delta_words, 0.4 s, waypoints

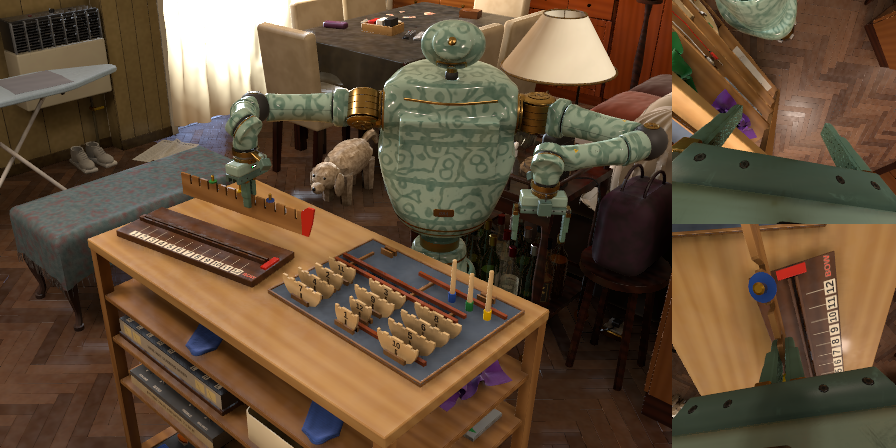R -233 852 1748, 1 100 -1, -59 0 -81, 6. L 515 921 1678, 0 100 0, 99 0 -11, 110. Base. Camera 1016, 0 47 88, 100 1 0

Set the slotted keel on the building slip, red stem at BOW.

R left 92 down 18 away 26 tipaway 1 ccw 2 close 6 L right 0 B500500500
